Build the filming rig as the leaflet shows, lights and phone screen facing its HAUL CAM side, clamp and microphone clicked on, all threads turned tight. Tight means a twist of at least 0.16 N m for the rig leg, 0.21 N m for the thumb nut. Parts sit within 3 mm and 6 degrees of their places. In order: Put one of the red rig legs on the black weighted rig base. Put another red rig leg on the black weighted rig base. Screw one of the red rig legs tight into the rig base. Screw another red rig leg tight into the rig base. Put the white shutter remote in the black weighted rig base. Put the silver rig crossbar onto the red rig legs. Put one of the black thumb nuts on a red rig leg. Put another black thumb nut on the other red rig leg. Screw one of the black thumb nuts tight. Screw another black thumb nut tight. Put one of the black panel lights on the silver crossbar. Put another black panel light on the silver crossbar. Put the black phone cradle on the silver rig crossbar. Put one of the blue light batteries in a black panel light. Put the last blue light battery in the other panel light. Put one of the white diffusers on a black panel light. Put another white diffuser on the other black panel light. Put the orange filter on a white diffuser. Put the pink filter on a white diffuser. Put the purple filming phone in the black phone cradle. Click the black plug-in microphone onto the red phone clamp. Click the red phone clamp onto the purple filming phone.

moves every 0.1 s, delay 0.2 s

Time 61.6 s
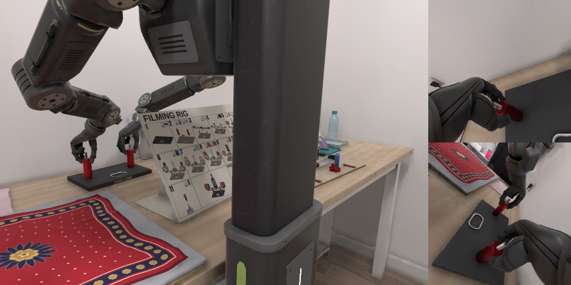C513 R418570517502600500412502452020t511523604i520558605m505555605r492534554l482533549e502494509 L391569484500600499593500464022t513478604i520444605m506444605r492466554l482467549e406502401

R501498496499541502500m500498499r499500498 L501499499500541499500t499494499i499506499r500500498l500500498
R501498496499541501500t503510498r499500498l500500498 L501499498500542499500r500500498l500500498
R501498496500542501500r500500498 L502499498500544499500e485479494
R500498497500544501500t504510498r500501498l501501498 L502499498500545499500r500500498l500500498
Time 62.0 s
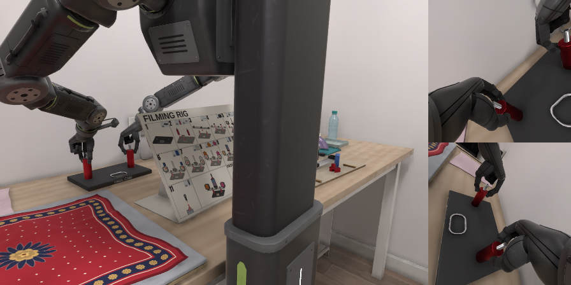C513 R419570517501600500400501502020t511523604i520557606m505555604r492534551l482533547e506487514 L391569484499600499564500423021t513477604i520443605m506444605r492466551l483467547e400498394

R500498498501545502500 L502499497500545499500
R499498498501545501500t507510498r500501498l500501498 L501499497500544499500
R499498498501545501500 L500499498501544499500i500505499r500499498l500499499
R499498498501548500500 L499499499501546500500
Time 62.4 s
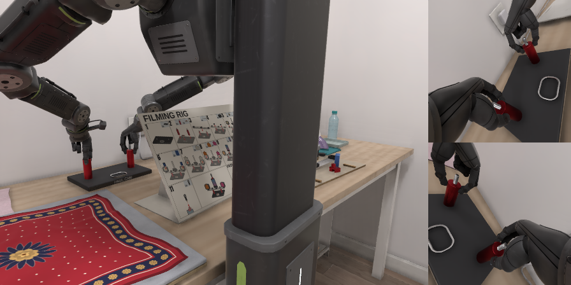C513 R419570517501600499413501549020t510523605i520557605m505555604r492535549l482534545e507493511 L392569484500600498518498402021t511477604i520443606m506443606r492466549l482467545e396490394

R499498498501551500500 L500499499501550499500
R499498498501547500500t504507499i499497500m500499500r500501500 L501499499501548499500t500497499i500503499m500504499
R499498498501532500500t500501500i500499500m500499500r500501500 L502499498502533498500t499499500i500501500m500501500r500500501
Rt500500499i500501500m500501500r500499500 Lt499500500i500499500m500499500
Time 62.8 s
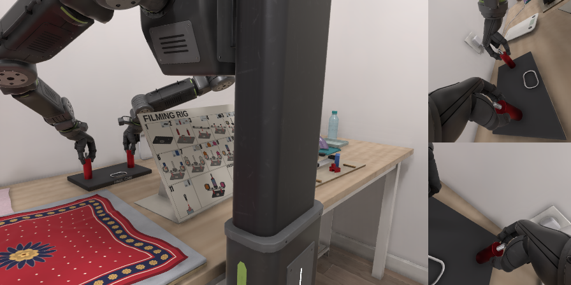C513 R419570517500600499450501587020t511522605i520556605m505554604r492535548l482534543e501499505 L391569484498600498466497406021t513477604i520443606m506443605r492465548l482466544e400494400

Rt501499500i500502500m500502500r500499500 Lt499501500i499498500m500498500
Rt501499500i500503500m500503500 Lt499502500i499497500m500497500
R501499499500501499500t501498500i500504500m500503500 Lt499503500i500497500m500497500
Rt501496500m500505500r500500502l500500501 Lm500497500
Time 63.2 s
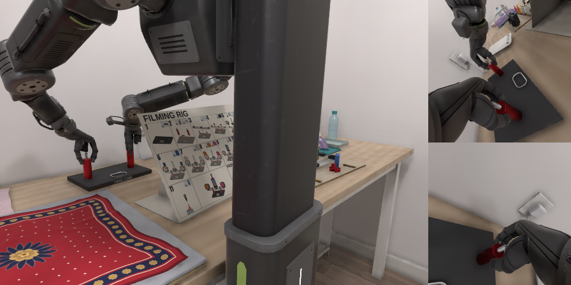C513 R418569516499600499469500595025t510520605i520557606m505556605r492535548l482534543e498500503 L391569483500600500447500415025t512479604i520441606m506441606r492465549l482466544e402496402

Rt502498500r500499505l500499503 Lt500502500i500498500m500499500r500501501l500500501
R501499500500499500500m500501501 L501498500500499500500i500499500r500500503
R501499500500486500500m500500501r500500502l500499505e506494508 L501498499499486500500t501501500r500500503l500501504
R501499500500468500500r500500502 L501499499499469501500r500500502l500501503
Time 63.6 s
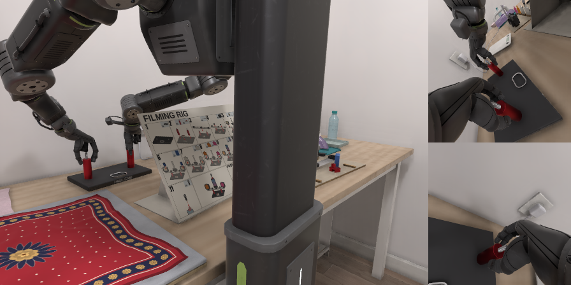C513 R418569516500600499470501595031t511517605i520561606m505561605r492534551l482534545e498500502 L391569483500600500447500415030t512481604i520438606m506438606r492466549l482466544e402496402

R501499499500455500500l501499502 L501499499500456501500r500500502e480480481
R502499499500452501500l501500501 L502499499501453500500t500501500l500500501
R502499499500454501500r500500502 L504498498502455499500r500500502l501500501e489485491
R502499500500456501500 L505499498502457499500r500501503l501500503e499508489
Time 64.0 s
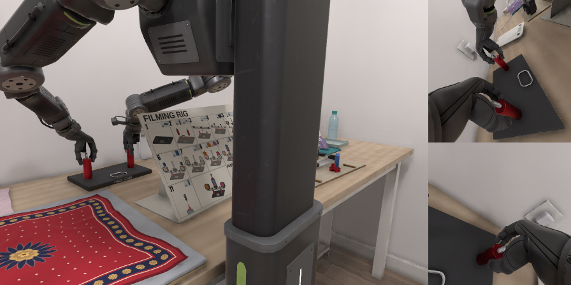C513 R418570516501600499440501580031t512517605i520561606m505561606r492534553l482533549e504497508 L391569483498600498478497402031t513482604i520438606m506438606r492466552l482467547e397490397

R501500499500456501500 L503498500502456499500r500500502l500500501
R501499499499455501500 L500498500502454501500l500500501
R501499499499455501500 L498498500501453501500m500501499
R501498501500457501500 L499498500501456501500
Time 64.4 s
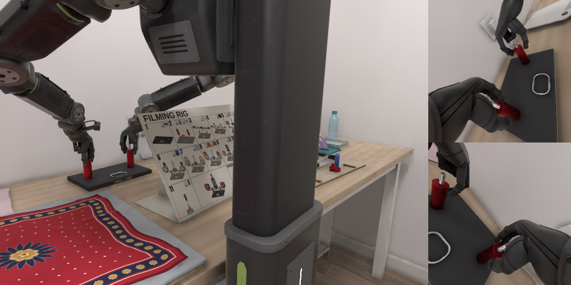C513 R419570516501600500408501540031t512517605i520561606m505561606r492534555l483533550e508492512 L392569483501600498527498404032t512482604i520438606m506438606r492466555l482467549e397494393

R500497503500461501500 L499499500501459501500i500501500
R498496502500463502500 L500499499500461501500
R499497499500460501500t501506500i500494500m500495500 L500500498500459501500t500496500i500505499m500503500e517511523
R500498499500450501500t501507500i500493500m500494500 L501500499499450501500t500495500i500506499m500504500
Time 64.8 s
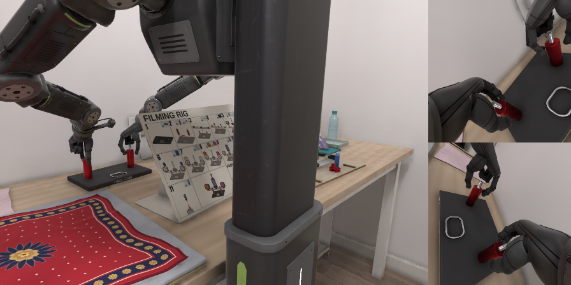C513 R419570517501600500400501494031t512517605i520561606m505561606r492534555l483533550e505488513 L391569484501600500569500427031t512483604i520439606m506439605r492466555l482467550e402500395

R501499498499447501500t500507500i500493500m500494500 L501500498499447501500i500506500m500504500
R501499496499459502500t500503499i500497499m500499499 L502500498499459500500t500496500i500499500m500504500
R501499496499484502500t500506498i499494498m500498499r500500499l500500499 L501500498499483500500t501499500i499500500m500501500
R502499497501518500500t501508498i499493498m500498499r500500497l500500498 L501500498499517500500t501494498i499502499m500502499r500500499l500500499
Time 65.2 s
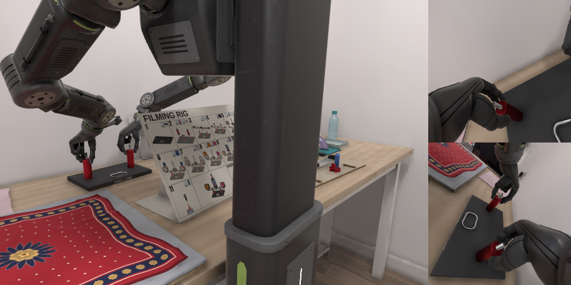C513 R418570517501600500417501444021t513522605i520558607m505555606r492534555l483533550e496495505 L391569484500600500596500472023t512479604i520444605m506443605r492466555l482467550e409503405

R502499498501542499500t501506499i499496499m500499500 L502500498499542500500r500500497l500500498e479492475
R502499497501550500500r500500498l500500498 L501499497500550500500t501494499
R502499497500547501500t503506498i499495498m500499499r500500498l500500498 L501499498500547500500i500504499m499503499r499500498l501500498
R501499497499542502500i499494499m500498499 L501499498500542500500t500494499r499500498l501499498
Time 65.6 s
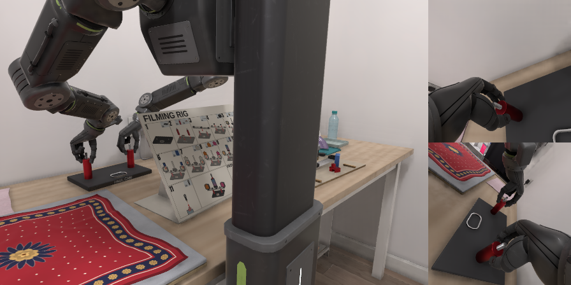C513 R418570517502600501409502460020t511523605i520557606m505555605r492533553l482533548e503493510 L391569484500600499590500457022t513477604i520443605m506443605r492466553l482467548e405502399

R501499496499540502500t504508498i499494499r500500498l500500498 L501499499500541499500m500504499r500500498
R501498496499541501500r500500498 L501499498500543499500i499505499r500500498l500500498e484480491
R501498496500543501500l501501498 L501499498500544499500t499494499r500500498l500500498
R500498497500545502500r499501498 L501499498500545499500r500500498
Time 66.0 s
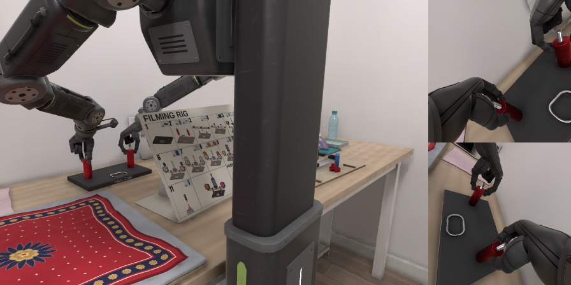C513 R419570517502600500400502507020t511522604i520557606m505554604r492533550l482533546e506487514 L391569484500600499559499419021t513477604i520443605m505443605r492466551l483466546e400498393

R499498498501546502500 L501499498501545499500
R499498498501546501500 L500499498501544499500
R499498498501547500500t505509498m500498499r500501499l499501499 L499499499501545500500t502495498m500505498r500499498l500499499
R499498498501550500500e474515478 L499499500500549500500
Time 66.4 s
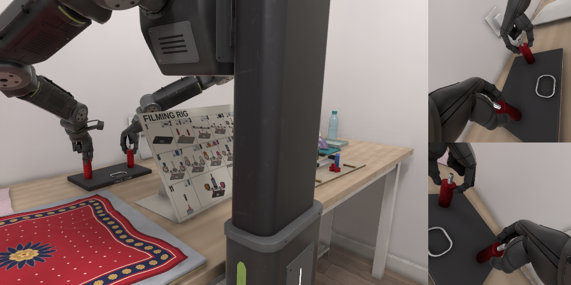C513 R419570517500600499416501554020t511522604i520556606m505554605r492534548l483534544e507495511 L392569483500600498511498401021t511476604i520443605m505442605r492466549l482467544e396490395

R499498498501552500500t504508498i500497499l500500499 L500499500501551499500t501495499i500503499m500504499r500499499
R499498498501540500500t502503500i500499500m500499500l501500500 L502498499502540498500t499498500i500501500m500501500r500500501
R499499498500521500500t500501500i500501500m500501500r500499501 L503498498502521498500t498500500i500499500m500499500l500501501
R500499498500493500500t501500500i500502500m500502500l500500501 L502499498500493499500t498500500m500497500r500501501
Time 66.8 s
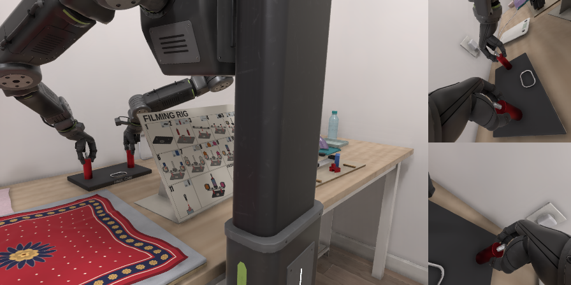C513 R419570517500600499458500591021t511521604i520555605m505554604r492535548l482535543e499499504 L391569484498600498458498409022t514477604i520443605m505443604r492465547l482466543e402495401

R501499498500469500500t501499500i500503500m500502500e515491515 L501499499499469500500t498501500i500498500m500497500
R502499499500455500500t501499500i500503500m500502500 L501499499500455501500t499502500i500497500m500497500
R502499499500453500500t501497500i500504500m500504500 L503499499501453500500t499502500
R502499500500455500500m500503500 L505499498502456499500m500500501e489486491
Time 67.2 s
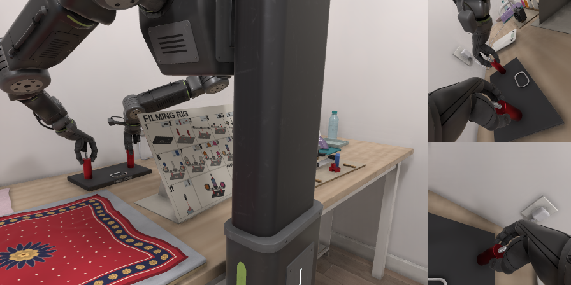C513 R418570516500600500450500587026t510519605i520558606m505557605r492534549l482535544e502498507 L391569483499600498466498406026t512479604i520441605m505440605r492466549l482467544e399493397

R502499500500456500500t501499500r500500501l501499501 L505499499502458499500t500502500r500500501l500500501e499506490
R501499500499455500500m500501501r500500502l501499503 L503498499501456500500r500501502l501500503e506521490
R501499499499454500500t501501500r500501504l500500503 L500498500501454501500t501502500r500501502
R501499499499455501500m500501500r500500503l500500503 L498498500501453501500m500500499r500500502l500500503
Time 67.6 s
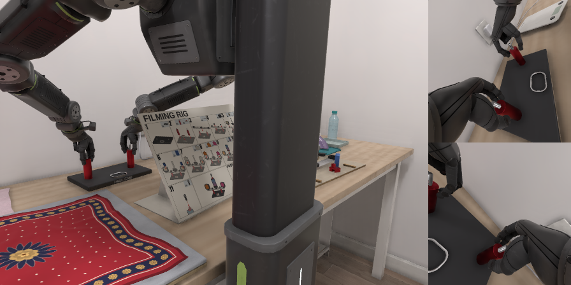C513 R418570516501600500414501551031t511517605i520561606m505560605r492534549l482534545e507493512 L392570483500600498516498401029t512481604i520439605m505439606r492466549l482467545e397492394

R501497501500458501500r500500503 L499498500501456501500r500500502
R500497502500461502500 L499499500501459501500
R499496501500463502500r500500502l500500501 L500499499500461501500r500500502
R499497500500460501500t501505500i500495500m500496500r500500502l500499502 L500500499500458501500t500496500i500504500m500504500r500500503l501500502e519511523
